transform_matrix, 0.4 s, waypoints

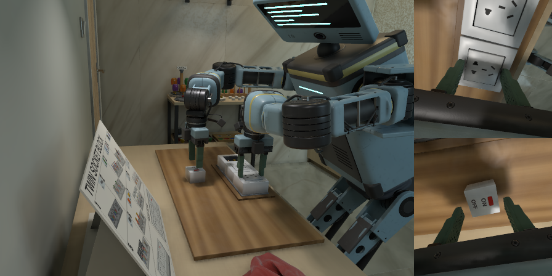R 542 -18 83, 0 0 -100, -19 98 0, 66. L 378 84 75, 1 0 -100, -99 -11 -1, 60. Base. Camera 685 1006 460, -17 -95 -28, -99 16 3
right matrix: -0.982 -0.191 -0.003 0.542 -0.191 0.982 0.000 -0.018 0.003 0.001 -1.000 0.083; gripper: 0.066
left matrix: 0.107 -0.994 0.006 0.378 -0.994 -0.107 -0.004 0.084 0.005 -0.006 -1.000 0.075; gripper: 0.060
base: 0.000 0.000 0.000

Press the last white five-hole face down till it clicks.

right matrix: -0.982 -0.191 -0.003 0.542 -0.191 0.982 0.000 -0.019 0.003 0.001 -1.000 0.084
left matrix: 0.108 -0.994 -0.005 0.378 -0.994 -0.108 0.002 0.084 -0.002 0.004 -1.000 0.083
